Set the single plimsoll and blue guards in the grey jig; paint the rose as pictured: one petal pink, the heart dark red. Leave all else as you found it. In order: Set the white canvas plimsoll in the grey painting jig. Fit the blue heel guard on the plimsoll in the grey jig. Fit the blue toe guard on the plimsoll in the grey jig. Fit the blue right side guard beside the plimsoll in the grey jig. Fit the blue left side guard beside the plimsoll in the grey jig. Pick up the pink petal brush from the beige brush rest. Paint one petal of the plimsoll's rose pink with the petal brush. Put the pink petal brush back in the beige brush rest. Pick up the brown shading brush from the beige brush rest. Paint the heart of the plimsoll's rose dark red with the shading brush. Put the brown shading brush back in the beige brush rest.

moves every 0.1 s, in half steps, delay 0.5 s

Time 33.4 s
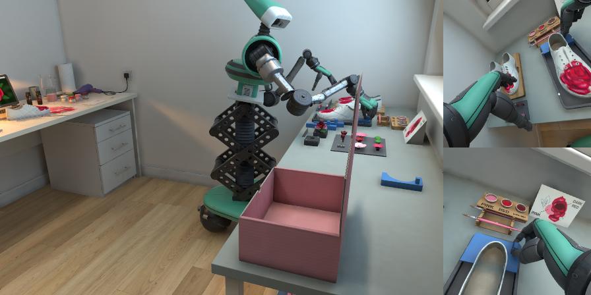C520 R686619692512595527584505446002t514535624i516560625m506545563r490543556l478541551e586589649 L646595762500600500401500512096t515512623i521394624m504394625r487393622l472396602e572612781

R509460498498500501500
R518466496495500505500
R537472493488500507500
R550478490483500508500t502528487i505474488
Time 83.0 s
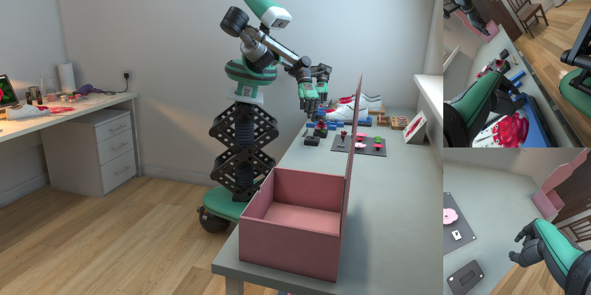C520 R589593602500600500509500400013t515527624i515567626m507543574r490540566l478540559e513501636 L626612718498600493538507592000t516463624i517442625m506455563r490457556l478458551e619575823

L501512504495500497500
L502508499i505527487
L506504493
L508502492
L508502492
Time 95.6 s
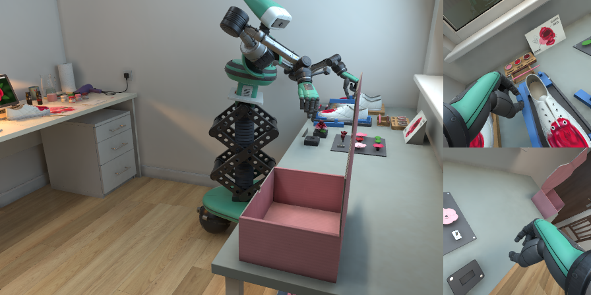C520 R589593603500600500509500400013t515527624i515567626m507543574r490540566l478540559e513501636 L674601725496598479408504539003t515467624i516443625m507455563r490457556l478459551e618579819

hold
L500500500501498498500
L504502499499496498500
L507504498497494497500
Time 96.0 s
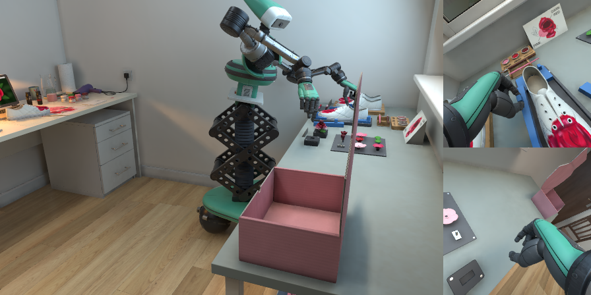C520 R589593602500600500509500400013t515527624i515567626m507543574r490540566l478540559e513501636 L674611726496598479408505538003t515467624i516443625m507455563r490457556l478459551e616582821

L506506500
L502508501499498498500
L500510500
L500510500
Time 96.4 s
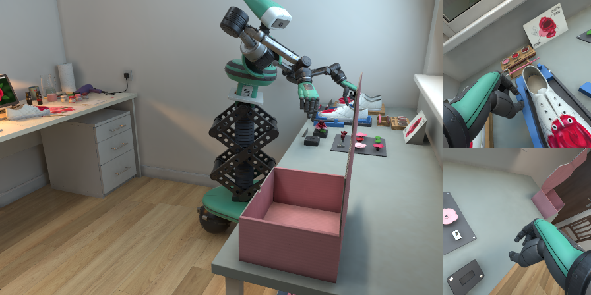C520 R589593602500600500509500400013t515527624i515567626m507543574r490540566l478540559e513501636 L674611726497598479408505538003t516467624i516443625m507455563r490457556l478459551e616582821

L500510500
L500508500
L496504501
L493502502
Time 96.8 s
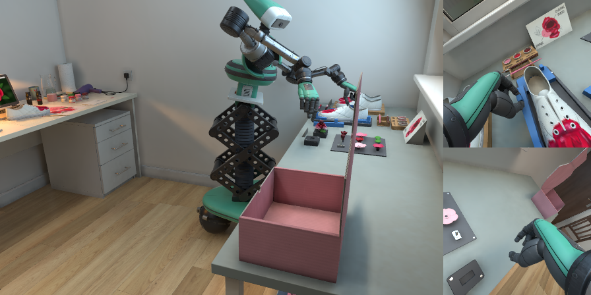C520 R589593602500600500509500400013t515527624i515567626m507543574r490540566l478540559e513501636 L676613726499597478407507535003t516467624i516443625m507455563r490457556l478459551e615583820

L491500504
L491500502
L494502498501498502500
L499504496502498507500
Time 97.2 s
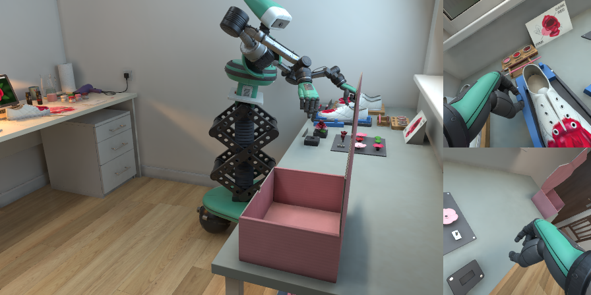C520 R589593602500600500509500400013t515527624i515567626m507543574r490540566l478540559e513501636 L676615726500597477407508535003t516467624i516443625m507455563r490457556l478459551e615584820

L500506492504498507500
L502506492504498507500
L502506494502498507500
L502504494502498507500
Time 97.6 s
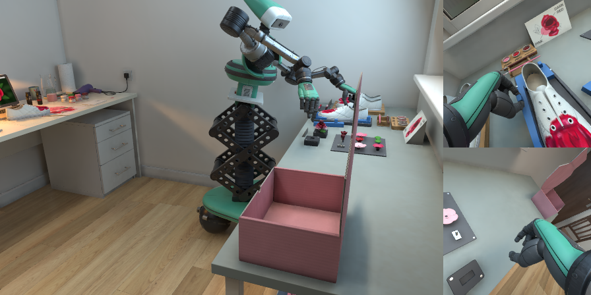C520 R589593602500600500509500400013t515527624i515567626m507543574r490540566l478540559e513501636 L674615726500597477407508535003t516467624i516443626m507455563r490457556l478459551e614584821

L501506496
L502508499
L501510498
L501508498
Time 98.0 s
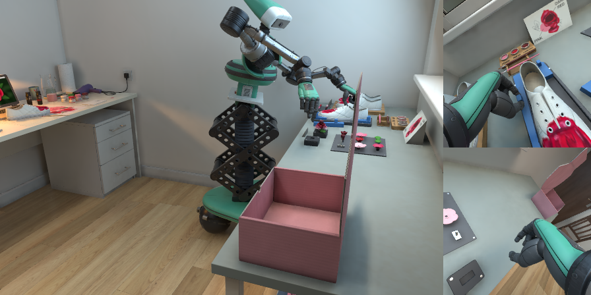C520 R589593602500600500509500400013t515527624i515567626m507543574r490540566l478540559e513501636 L674617725495598480406502534003t516467623i516442626m507455563r490457556l478459551e615584818

L501506502
L501506504500502500500
L503506505500504500500
L501504504
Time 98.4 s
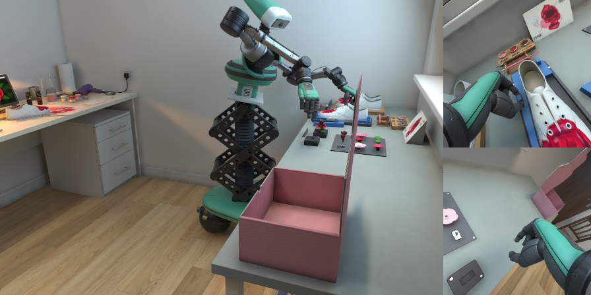C520 R589593602500600500509500400013t515527624i515567626m507543574r490540566l478540559e513501636 L674618724492598481406499533003t515467623i516442626m507455563r490457556l478459551e616584817

L501502504
hold
hold
hold
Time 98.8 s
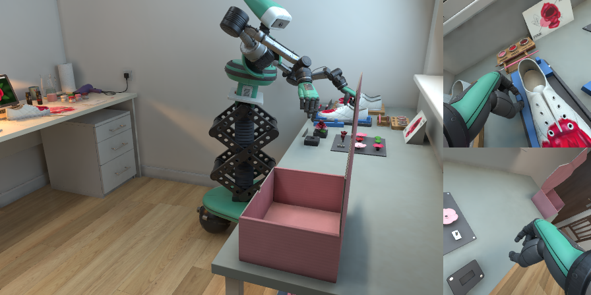C520 R589593602500600500509500400013t515527624i515567626m507543574r490540566l478540559e513501636 L674620724492598481406499534003t515467623i516442626m507455563r490457556l478459551e615585817

Lt502486496i503514495
L500500500500502500500t500499500i500501500
Lt500501500i500499500
L500500500500500500500t500501500i499498500
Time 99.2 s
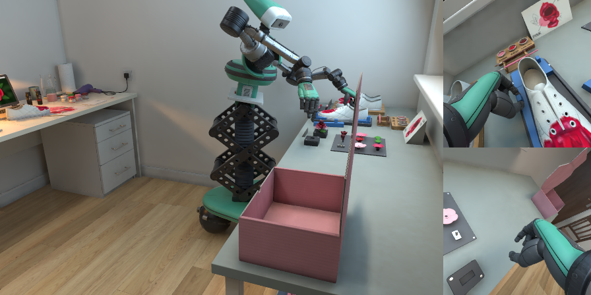C520 R589593602500600500509500400013t515527624i515567626m507543574r490540566l478540559e513501636 L675620725492598481406499535003t516467623i516442626m507455563r490457556l478459551e615585817

Lt500501499i499498499
Lt500502500i499497500
Lt500505500i499492500m500501504r500500503l500501501
Li499492500r500501504l501502505
Lt500502500i499492499m499501508r500502507
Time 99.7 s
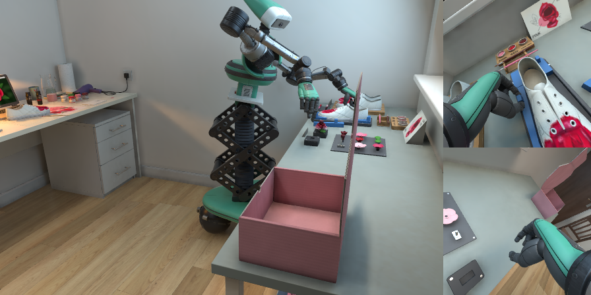C520 R589593602500600500509500400013t515527624i515567626m507543574r490540566l478540559e513501636 L675620725492598481407499536006t515469624i516441626m507455563r490457556l478459551e615585818

Li500495499m499500505
R508502508 L500488500i500499500m500500504r499500503l500500502
R521504524 L500466500i500502501m500500502r500500502l500500502
R539508539500496500500 L507442506i500503501m500500502r500500502
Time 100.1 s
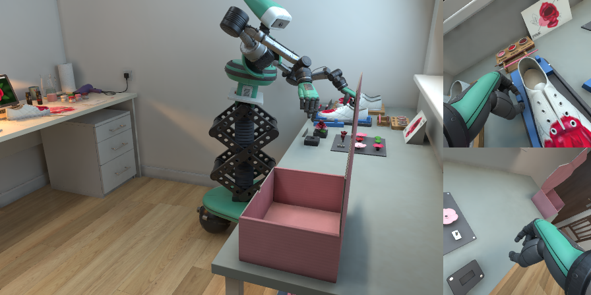C520 R589593602500600500509500400013t515527624i515567626m507543574r490540566l478540559e513501636 L675621725492598481406499535010t515471624i515438625m507455563r490457556l478459551e615585817

R559514551501490498500 L521424516501500498500i500503500m500500502r500500502l500500502e521466508
R579518562501482496500 L537410526501498496500m500500502r500500502e524458511
R591520570501474496500 L548400537502494492500m500500502l500500502e524454511
R597520577502464494500 L555396543503490488500r500501501l501500501
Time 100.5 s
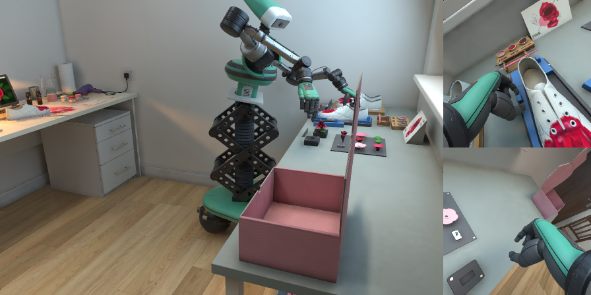C520 R590593603500600500509500400013t515527624i515567626m507543574r490540566l478540559e514502636 L675620725492598481406499535015t515473624i515430625m506456570r490459563l479461556e615585817

R593520585502454492500 L556394546503488482500
R586518589504448491500 L556394546504486478500
R577516593505442489500 L554394545507482475500
R570514595507438489500 L557394544509480473500
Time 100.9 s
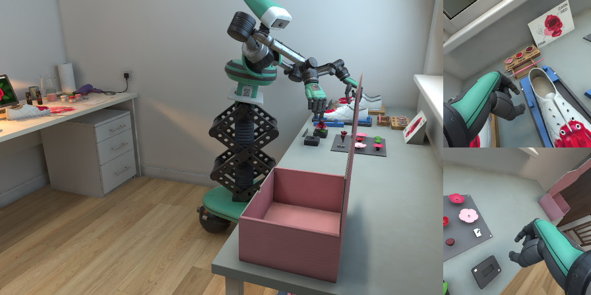C520 R602596613502600500516500401013t515527624i515567626m507543574r490540566l478540559e522507627 L679605728494598481406501535014t515473624i515433625m506457573r490459565l478461559e619578819

R563516599506438491500 L557394544509480473500e517448498
R555514604508440492500 L555394543508484477500e518444496
R550514610508442492500 L555396541507486481500e517446492
R544514617508446494500 L552404539506490487500e514450487
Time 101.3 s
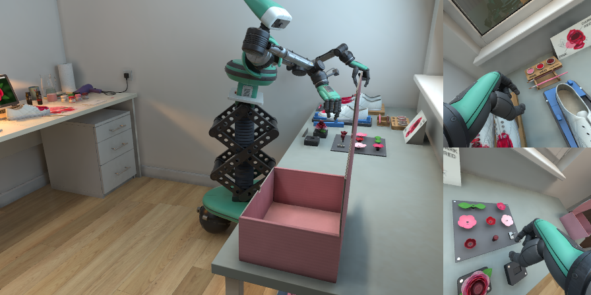C520 R621600631505600503546501411013t515527624i515567626m507543574r490540566l478540559e534522618 L691583738507598483404511527014t515473624i515433625m506457574r490460566l479461560e623569821

R536514621507456496500 L547414535503494490500e512452487
R528514613505466495500 L536430528502496492500
R519516600505476497500 L525450521
R512514580502484499500 L515468512
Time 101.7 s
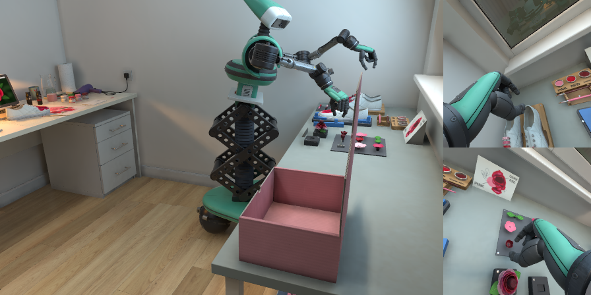C520 R635604652508599511579501439013t515527624i515567626m507543574r490540566l479540559e543536614 L704560747526596492405527515014t515473624i515433625m506457574r490460566l479461560e627558820

R506516557502490499500 L507486506
R502512533502494499500
R500506515
hold
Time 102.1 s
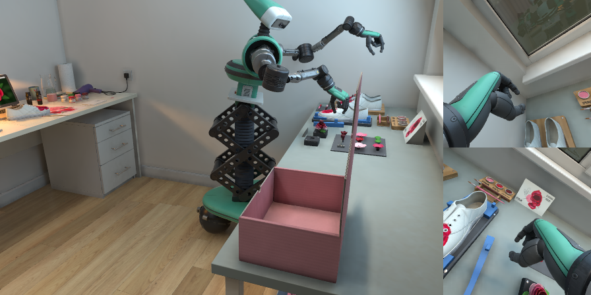C520 R643607677506598518595500467013t515527624i515567626m507543574r490540566l479540559e555558616 L714542755534594496407534511014t515473624i515433625m506457574r490460566l479461560e629549818

hold
R498500499
R499508498
R499520498e497496497
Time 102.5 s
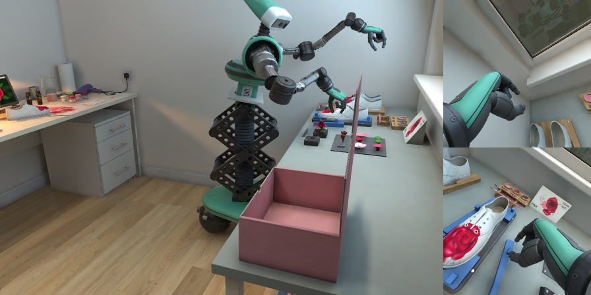C520 R644610690505598520597500476013t515527624i515567626m507543574r490540566l479540559e562570621 L716538757534594496407534511014t515473624i515433625m506457574r490460566l479461560e630546817

R499534496
R501540496
R499542496500498500500
R499532496
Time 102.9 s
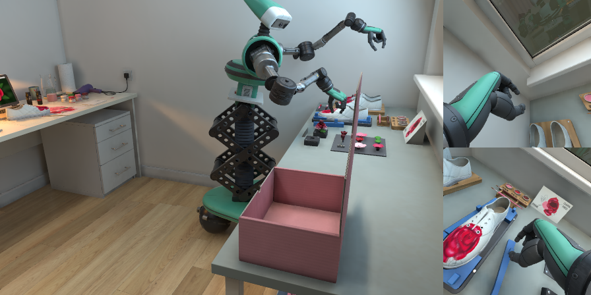C520 R645610690505598520597500476013t515527624i515567626m507543574r490540566l479540559e562570621 L716538757534594496407535511014t515473624i515433625m506457574r490460566l479461560e630546817

R499520498
R500508500
hold
R500500500
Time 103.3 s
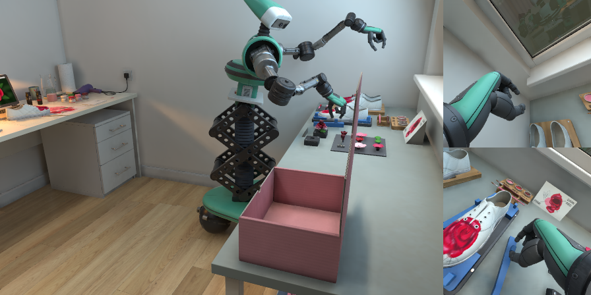C520 R645618690505598520597500476013t515527624i515567626m507543574r490540566l479540559e561570621 L716538757534594496407535511014t515473624i515433625m506457574r490460566l479461560e630546817

Rt500505500i500494500
hold
Rt500505500i501494500
Rt500505500i501494500
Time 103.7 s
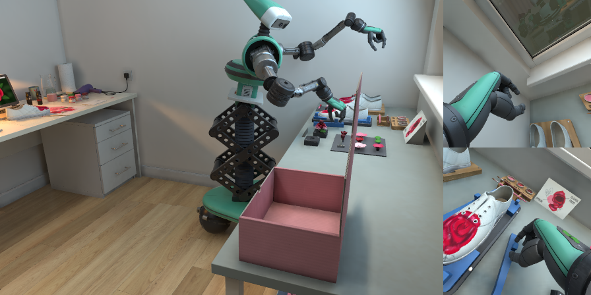C520 R645622689505598520597500477013t515527624i515567626m507543574r490540566l479540559e560571621 L716538757534594496407535511014t515473624i515433625m506457574r490460566l479461560e630546817

Rt500505500i501494500
Rt500504498i500494498
Rt501515495i502485494m500500498r500501498l500500498
Rt503525489i505476488m500500497r500500497
R500492500t503528488i505474487l501500497
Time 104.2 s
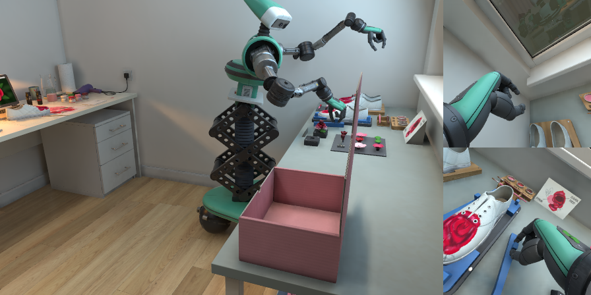C520 R645622689505598520597500477006t515532625i515561626m507543574r490540566l479540559e560571621 L716538757534594496407535511014t515473624i515433625m506457574r490460566l479461560e630546817

R500478500t503528488i505474488m500500497r500500497
R500464500m500500497r500500497l501501498
R498456499m500500497l501501498
R498458499m500500497r500500497l500500498
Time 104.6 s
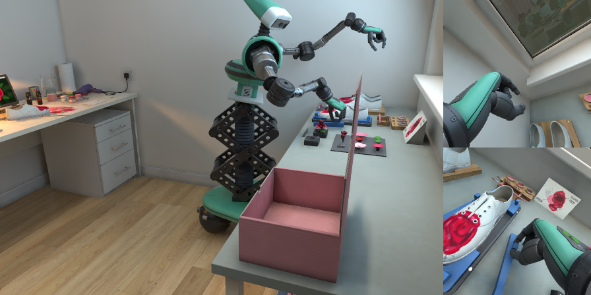C520 R644622689505598520597500477003t515533624i516558625m507544573r490540565l478540558e560571621 L716538757534594496407535511014t515473624i515433625m506457574r490460566l479461560e630546817

R499466502t504526489i505473487m500500497l500500498
R500478500
R500488500m500500497r500501498l500501498
hold
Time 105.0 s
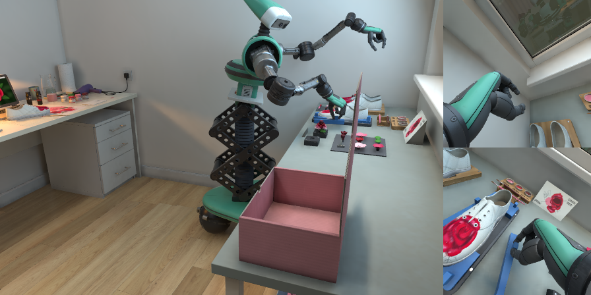C520 R644617689505598520597500477002t515534624i516559625m507544569r490540561l479540556e560570620 L716538757534594496407535511014t515473624i515433625m506457574r490460566l479461560e630546817

hold
Rm500501498r500501498l500501498
R507500504500502500500
R522500510498504499500
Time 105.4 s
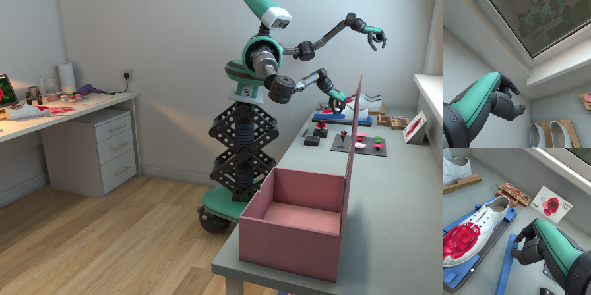C520 R644610689505598520597500477002t515534624i516559625m507544566r490540559l479540553e561568620 L716538757534594496407535511014t515473624i515433625m506457574r490460566l479461560e630546817

R539498518499510496500r499502499
R551496526500518492500
R556494529500522492500
R558494530498518493500e559534544
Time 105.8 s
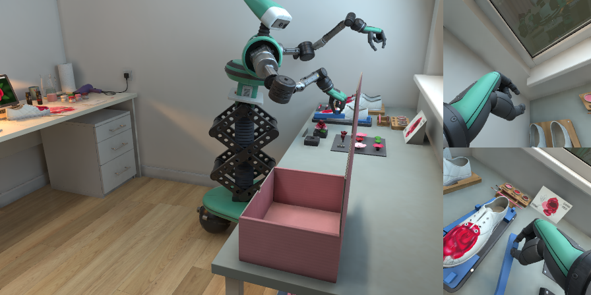C520 R645610689505598520597500477002t515534624i516559625m507544564r490541557l478542551e561568620 L716538757534594496407535511014t515473624i515433625m506457574r490460566l479461560e630546817

R549498525499510496500
R532508519
R516512510501500498500
hold
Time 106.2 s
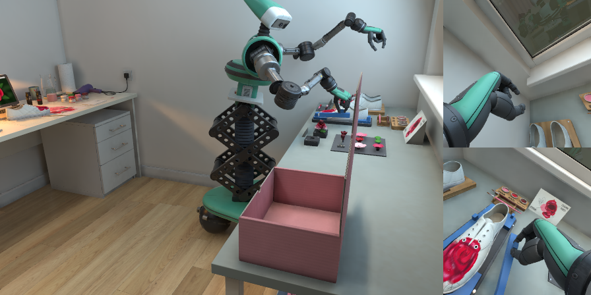C520 R653610693510598520595497468003t515534624i516559625m507545563r490543556l478542550e568575625 L716538757534594496407535511014t515473624i515433625m506457574r490460566l479461560e630546817

hold
R500498500
hold
R501500498498502499500
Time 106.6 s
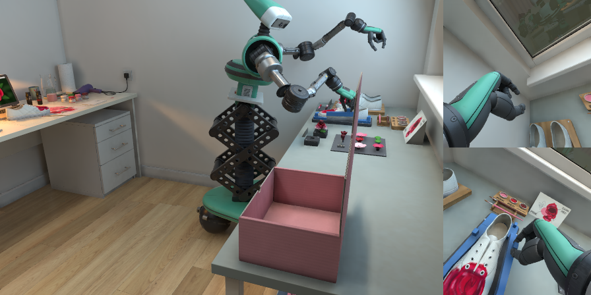C520 R662611698513597518592495462003t515534624i516559625m507545563r490543556l478542550e578581633 L716538757534594496407535511014t515473624i515433625m506457574r490460566l479461560e630546817

R501500496497504497500
R502500494495504495500
R499502496497504495500t505526489
R499504496497504497500
R500506500
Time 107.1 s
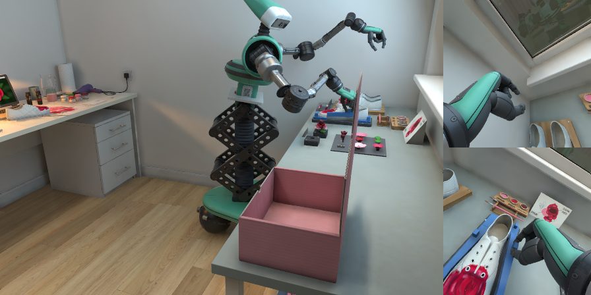C520 R663611698514597518592494462003t515534624i516559625m507545563r490543556l478542550e579582634 L716538757534594496407535511014t515473624i515433625m506457574r490460566l479461560e630546817

R501508502
R499510502
R500510500
R500510500
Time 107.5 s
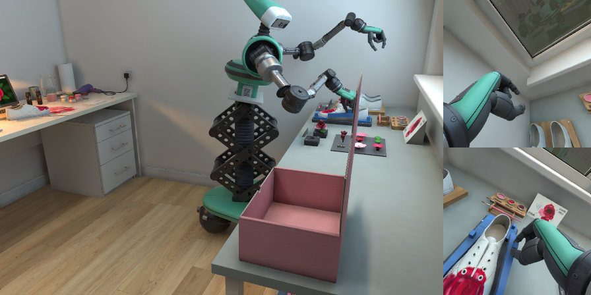C520 R663612697518597515591490459003t515534624i516559625m507545563r490543556l478542550e578582634 L716538757534594496407535511014t515473624i515433625m506457574r490460566l479461560e630546817

R498508501
R495504503
R493500504
R493498504
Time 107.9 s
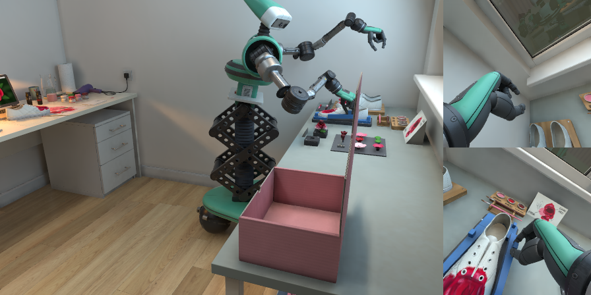C520 R663614697518597514591490459003t516534624i516559625m507545563r490543556l478542550e578583635 L716538757534594496407535511014t515473624i515433625m506457574r490460566l479461560e630546817

R495500505501502502500
R501502504503502505500
R503506505503502505500
R505506505502502507500
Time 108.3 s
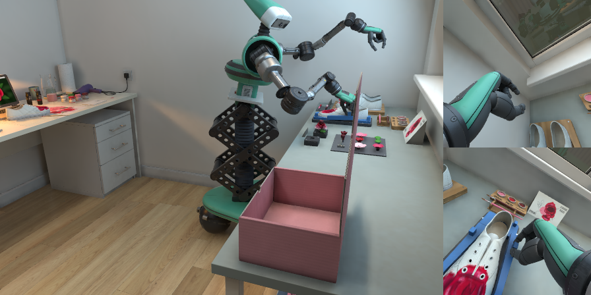C520 R663615698518597514591489459003t516534624i516559625m507545563r490543556l478542550e578583635 L716538757534594496407535511014t515473624i515433625m506457574r490460566l479461560e630546817

R505506505502502507500
R505506503502502507500
R504506501503502505500
R504506501
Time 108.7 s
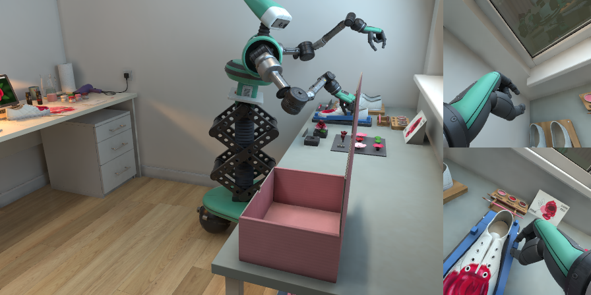C520 R663616698516598515590492458003t515534624i516559625m507545563r490543556l478542550e578584635 L716538757534594496407535511014t515473624i515433625m506457574r490460566l479461560e630546817

R502508501
R500510500
R500508500
R499508498500498500500
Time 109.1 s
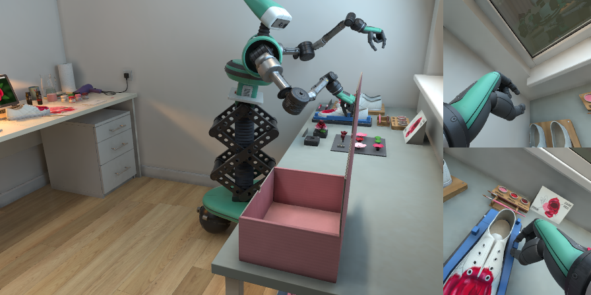C520 R663617699512598517590497456003t515534624i516559625m507545563r490543556l478542550e580585637 L716538757534594496407535511014t515473624i515433625m506457574r490460566l479461560e630546817

R499506498500496500500
R497504495500496500500
R499502496
hold
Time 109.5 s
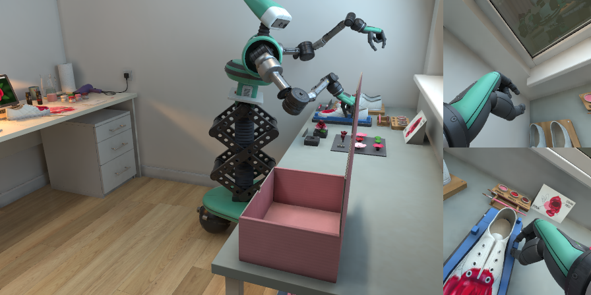C520 R664619699511598517590498456003t515534624i516559625m507545563r490543556l478542550e580585638 L716538757534594496407535511014t515473624i515433625m506457574r490460566l479461560e630546817

hold
hold
Rt502514496i502486495
Rt499500500i500499500
